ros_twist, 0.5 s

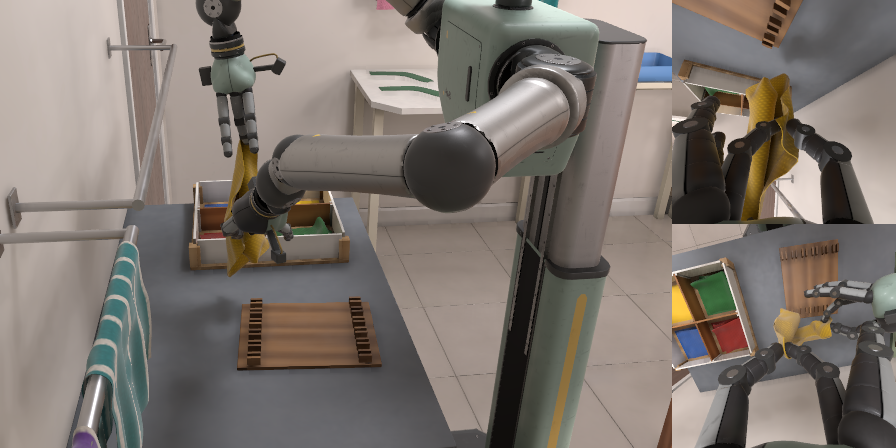R 515 -57 365, -17 4 -99, 13 99 2, 0, tips 0 -9 145, 23 89 140, 0 5 148, -23 89 140. L 524 51 219, 22 -69 -69, 95 30 0, 0, tips 0 12 146, 23 -78 145, 0 -6 148, -23 -79 145. Base. Camera 552 1204 800, -15 -89 -44, -99 15 3

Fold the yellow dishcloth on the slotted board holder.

right_twist: {linear: {x: -0.006, y: 0.006, z: -0.005}, angular: {x: -0.01, y: -0.09, z: 0.58}}
right_gripper: {position: 0.000}
right_thumb: {thumb_x: 0.000, thumb_y: 0.000, thumb_z: 0.000}
right_index: {index_x: 0.000, index_y: 0.000, index_z: 0.000}
right_middle: {middle_x: 0.000, middle_y: 0.000, middle_z: 0.000}
right_ring: {ring_x: 0.000, ring_y: 0.000, ring_z: 0.000}
left_twist: {linear: {x: -0.004, y: 0.049, z: 0.035}, angular: {x: 0.22, y: 0.06, z: -0.17}}
left_gripper: {position: 0.000}
left_thumb: {thumb_x: 0.000, thumb_y: 0.000, thumb_z: 0.000}
left_index: {index_x: 0.000, index_y: 0.000, index_z: 0.000}
left_middle: {middle_x: 0.000, middle_y: 0.000, middle_z: 0.000}
left_ring: {ring_x: 0.000, ring_y: 0.000, ring_z: 0.000}
cmd_vel: {linear: {x: 0.000, y: 0.000}, angular: {z: 0.000}}
